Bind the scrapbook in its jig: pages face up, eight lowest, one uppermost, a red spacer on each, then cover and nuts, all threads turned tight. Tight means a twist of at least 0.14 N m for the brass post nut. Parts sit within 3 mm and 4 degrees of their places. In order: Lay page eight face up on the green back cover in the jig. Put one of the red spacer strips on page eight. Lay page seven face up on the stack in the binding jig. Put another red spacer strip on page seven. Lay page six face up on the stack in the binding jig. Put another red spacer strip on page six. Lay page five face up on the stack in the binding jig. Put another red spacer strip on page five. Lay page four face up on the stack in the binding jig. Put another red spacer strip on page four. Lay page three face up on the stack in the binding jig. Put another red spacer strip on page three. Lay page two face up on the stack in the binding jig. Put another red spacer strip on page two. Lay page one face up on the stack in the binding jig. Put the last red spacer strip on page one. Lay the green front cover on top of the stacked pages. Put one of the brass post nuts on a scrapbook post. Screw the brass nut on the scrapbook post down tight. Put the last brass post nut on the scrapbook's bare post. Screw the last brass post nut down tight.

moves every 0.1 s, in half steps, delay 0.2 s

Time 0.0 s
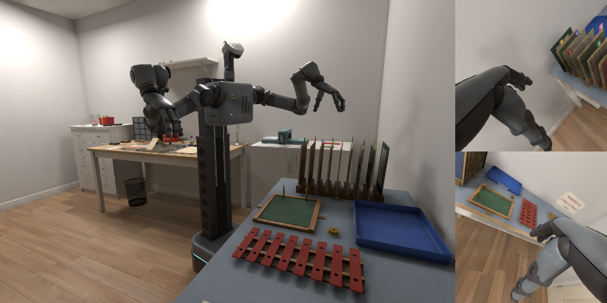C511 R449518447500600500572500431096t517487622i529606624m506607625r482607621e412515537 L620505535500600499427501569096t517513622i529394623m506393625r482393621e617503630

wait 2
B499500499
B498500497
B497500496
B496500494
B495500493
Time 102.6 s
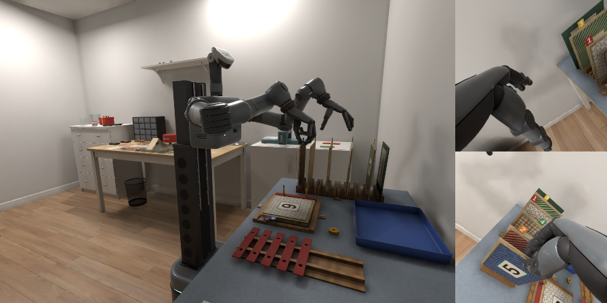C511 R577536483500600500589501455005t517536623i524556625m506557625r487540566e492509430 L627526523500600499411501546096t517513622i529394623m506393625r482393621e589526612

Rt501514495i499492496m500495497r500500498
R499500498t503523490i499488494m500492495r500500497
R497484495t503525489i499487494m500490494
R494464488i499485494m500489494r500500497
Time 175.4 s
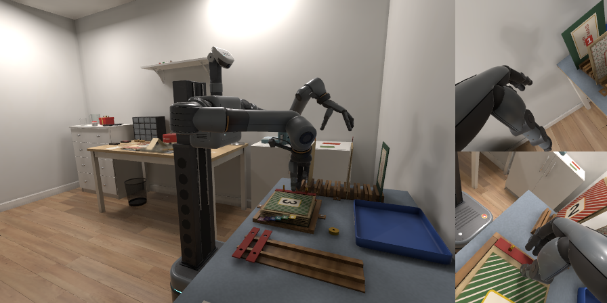C511 R559568448491599492541511590027t517526623i525569625m506569625r487540567e468505427 L627526523500600499411501546096t517513622i529394623m506393625r482393621e589526612

R499456498499534498500m500499500
R500456500501536497500t500506499i500497499m500498499r500500498
R498458501501538497500t500499500i500499500m500499500r500500501
R497458499501538497500t500503499i500497499m500498499r500500499
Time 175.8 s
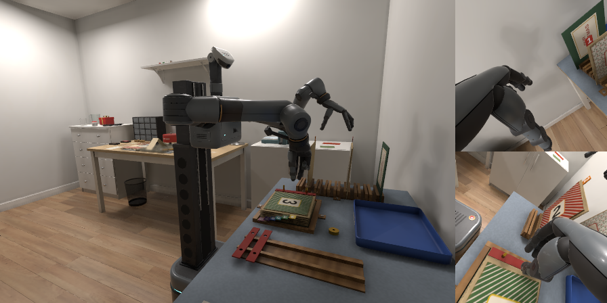C511 R559558448492599493560511579018t517530623i525564625m506563624r487540567e462498427 L627526523500600499411501546096t517513622i529394623m506393625r482393621e589526612

R499458498501536497500t500498501i500501501m500501501r500500501
R500458500500536496500
R500458500500538496500
R500456500501538497500
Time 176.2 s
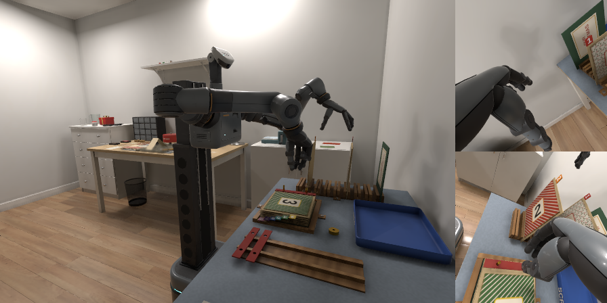C511 R559549447492600496580509559015t517531623i525562625m506562624r487540566e455491429 L627526523500600499411501546096t517513622i529394623m506393625r482393621e589526612

R500458500499536498500
R499458498499536498500
R499458498501536497500
R502456504500538496500
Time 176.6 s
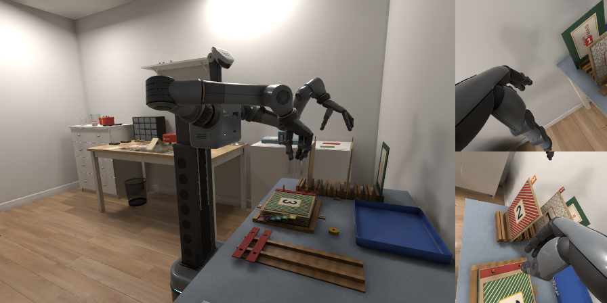C511 R559541448494600497592507538017t517530624i525563625m506563625r487540567e451487431 L627526523500600499411501546096t517513622i529394623m506393625r482393621e589526612

R505456509500538496500
R513454516501538497500
R523454527499536498500
R535460541499536498500
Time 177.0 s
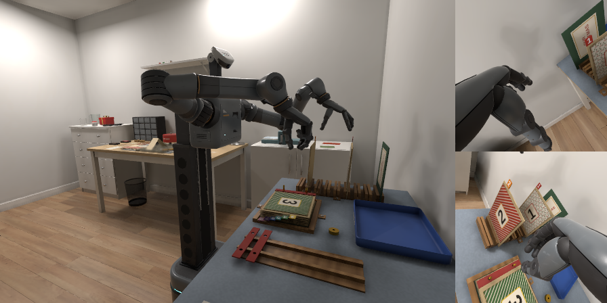C511 R559531449496600499600504508017t517530624i525563625m506563625r487540567e449483433 L627526523500600499411501546096t517513622i529394623m506393625r482393621e589526612

R544470554501534497500
R552484565501534497500e596534477
R559498575499532498500e615536483
R564504580498530496500e626534496
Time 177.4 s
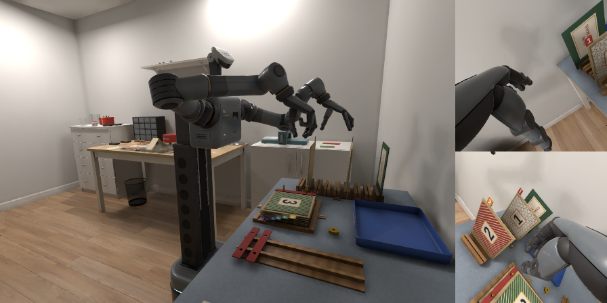C511 R567523458498600500598502482017t517530624i525563625m506563625r487540567e464489428 L627526523500600499411501546096t517513622i529394623m506393625r482393621e589526612

R562508576500528496500e622528509
R551508564501524497500
R535506545499518498500
R517502525499510498500
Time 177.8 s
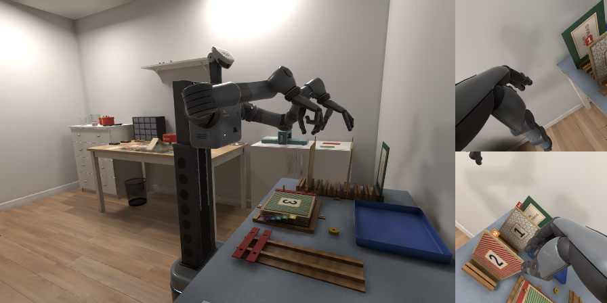C511 R581524474500600500592500461017t517530624i525563625m506563625r487540567e489495429 L627526523500600499411501546096t517513622i529394623m506393625r482393621e589526612

hold
R500500500
hold
hold
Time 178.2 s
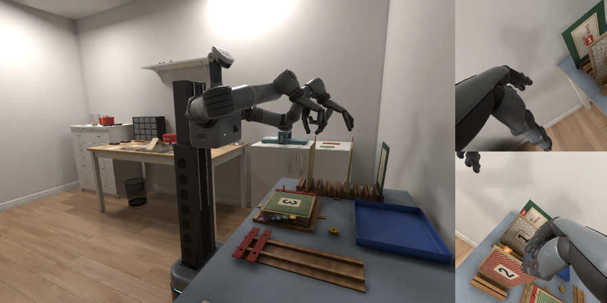C511 R584524479500600500589500455017t517530624i525563625m506563625r487540567e494496431 L627526523500600499411501546096t517513622i529394623m506393625r482393621e589526612

R502512499
R501524497501498502500
R501534497
R501536497t500504500i500495500m500497500
